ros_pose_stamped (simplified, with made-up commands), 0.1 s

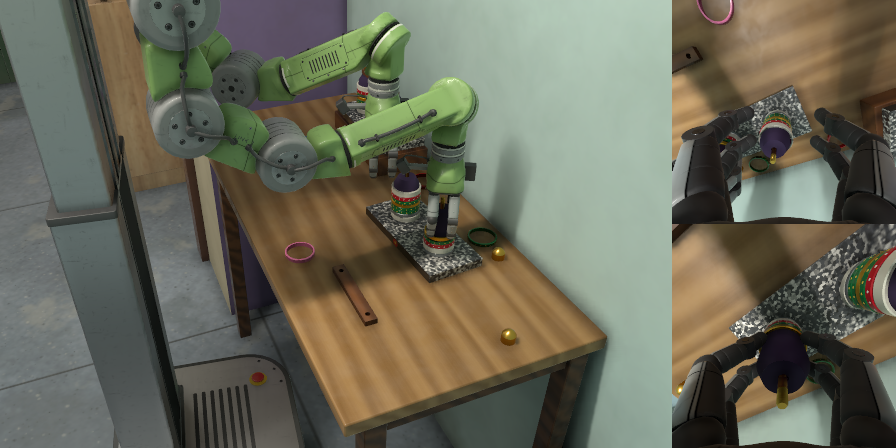R 517 -137 880, 0 0 -100, 35 94 0, 36, tips 19 -25 145, 18 26 146, -18 25 145, -18 -28 146. L 440 15 945, 0 0 -100, 24 97 0, 66, tips 19 41 146, 18 -41 147, -18 -41 146, -18 41 147. Base. Camera 108 -1111 1617, 17 80 -58, 98 -22 -2
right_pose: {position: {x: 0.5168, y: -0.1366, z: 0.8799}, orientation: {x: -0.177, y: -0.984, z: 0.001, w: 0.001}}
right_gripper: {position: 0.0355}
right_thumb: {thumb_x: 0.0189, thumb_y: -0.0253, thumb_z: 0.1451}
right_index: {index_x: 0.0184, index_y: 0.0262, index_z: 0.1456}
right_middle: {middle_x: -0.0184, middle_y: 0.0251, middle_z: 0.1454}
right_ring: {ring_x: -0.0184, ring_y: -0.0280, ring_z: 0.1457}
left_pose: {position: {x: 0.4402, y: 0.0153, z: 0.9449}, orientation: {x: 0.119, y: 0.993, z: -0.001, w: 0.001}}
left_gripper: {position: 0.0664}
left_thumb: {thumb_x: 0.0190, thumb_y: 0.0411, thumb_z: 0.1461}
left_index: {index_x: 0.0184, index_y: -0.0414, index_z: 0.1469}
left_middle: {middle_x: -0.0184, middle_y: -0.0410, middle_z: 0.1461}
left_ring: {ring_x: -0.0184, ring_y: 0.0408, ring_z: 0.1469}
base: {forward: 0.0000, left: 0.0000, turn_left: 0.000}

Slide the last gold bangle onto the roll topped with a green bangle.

right_pose: {position: {x: 0.5170, y: -0.1367, z: 0.8797}, orientation: {x: -0.177, y: -0.984, z: 0.000, w: 0.001}}
right_gripper: {position: 0.0207}
right_thumb: {thumb_x: 0.0185, thumb_y: -0.0161, thumb_z: 0.1420}
right_index: {index_x: 0.0184, index_y: 0.0089, index_z: 0.1401}
right_middle: {middle_x: -0.0184, middle_y: 0.0098, middle_z: 0.1403}
right_ring: {ring_x: -0.0184, ring_y: -0.0099, ring_z: 0.1402}
left_pose: {position: {x: 0.4440, y: 0.0206, z: 0.9471}, orientation: {x: 0.110, y: 0.994, z: -0.001, w: 0.000}}
left_gripper: {position: 0.0665}
left_thumb: {thumb_x: 0.0190, thumb_y: 0.0417, thumb_z: 0.1461}
left_index: {index_x: 0.0184, index_y: -0.0413, index_z: 0.1470}
left_middle: {middle_x: -0.0184, middle_y: -0.0422, middle_z: 0.1461}
left_ring: {ring_x: -0.0184, ring_y: 0.0407, ring_z: 0.1470}
base: {forward: 0.0000, left: 0.0002, turn_left: 0.000}
